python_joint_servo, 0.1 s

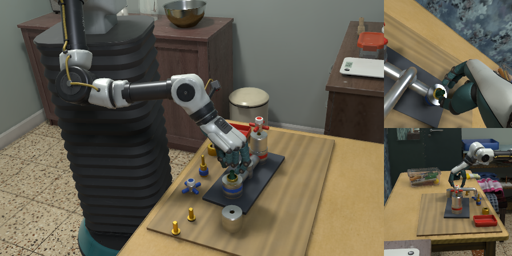R joints 1 33 94 16 -62 30, 454 -454 106, 0 0 -100, 92 -40 0, 24, tips 16 28 124, 24 65 125, 6 67 125, -10 40 65, -21 39 60. Torso joints 410. Base. Camera 512 -1253 682, -16 85 -50, 99 15 -7
arm.servo_j([0.024, 0.573, 1.647, 0.272, -1.075, 0.519])
arm.gripper.move(0.024)
arm.move_thumb(0.016, 0.028, 0.124)
arm.move_index(0.024, 0.065, 0.125)
arm.move_middle(0.006, 0.067, 0.125)
arm.move_ring(-0.010, 0.040, 0.065)
arm.move_little(-0.021, 0.039, 0.060)
torso.move(0.410)
base.move(0.000, 0.000, 0.000)

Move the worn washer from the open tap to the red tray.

arm.servo_j([0.026, 0.546, 1.600, 0.250, -1.030, 0.504])
arm.gripper.move(0.018)
arm.move_thumb(0.016, 0.033, 0.123)
arm.move_index(0.024, 0.062, 0.124)
arm.move_middle(0.006, 0.064, 0.124)
arm.move_ring(-0.010, 0.040, 0.064)
arm.move_little(-0.021, 0.039, 0.059)
